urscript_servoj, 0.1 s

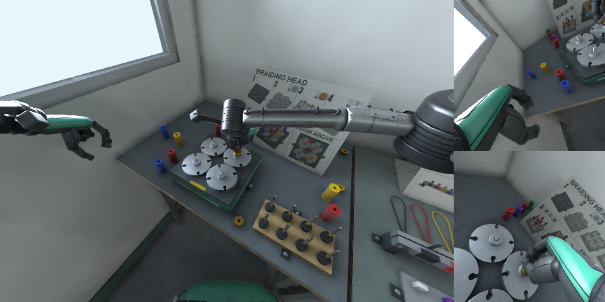R joints 101 25 -99 102 53 -86 98, 539 -23 93, 0 0 -100, 96 -29 0, 0, tips 27 51 117, 22 57 124, 6 62 125, -10 43 57, -22 41 51. L joints 68 98 -57 116 90 -53 6, 469 389 155, -1 0 -100, -97 26 0, 38, tips 15 -20 124, 24 -73 125, 6 -73 126, -10 -40 66, -21 -39 60. Torso joints 217. Base. Head 1 36. Camera 158 3 468, 71 1 -71, 2 -100 0
servoj([1.7553, 0.4348, -1.7215, 1.7828, 0.9215, -1.5019, 1.7158]) # right
rq_move(255) # right
set_thumb([0.027, 0.051, 0.117]) # right
set_index([0.022, 0.057, 0.124]) # right
set_middle([0.006, 0.062, 0.125]) # right
set_ring([-0.010, 0.043, 0.057]) # right
set_little([-0.022, 0.041, 0.051]) # right
servoj([1.1784, 1.7018, -1.0011, 2.0310, 1.5768, -0.9215, 0.1126]) # left
rq_move(154) # left
set_thumb([0.015, -0.020, 0.124]) # left
set_index([0.024, -0.073, 0.125]) # left
set_middle([0.006, -0.073, 0.126]) # left
set_ring([-0.010, -0.040, 0.066]) # left
set_little([-0.021, -0.039, 0.060]) # left
set_torso([0.217])
set_base([0.000, 0.000, 0.0000])
set_head([0.0168, 0.6281])

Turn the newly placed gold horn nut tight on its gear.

servoj([1.7662, 0.4490, -1.7102, 1.7966, 0.9372, -1.5159, 1.7050]) # right
rq_move(178) # right
set_thumb([0.017, 0.023, 0.124]) # right
set_index([0.023, 0.070, 0.126]) # right
set_middle([0.006, 0.071, 0.125]) # right
set_ring([-0.010, 0.040, 0.065]) # right
set_little([-0.022, 0.039, 0.056]) # right
servoj([1.1789, 1.7030, -0.9999, 2.0353, 1.5745, -0.9228, 0.1167]) # left
rq_move(153) # left
set_base([0.000, 0.000, -0.0005])
set_head([0.0197, 0.6287])
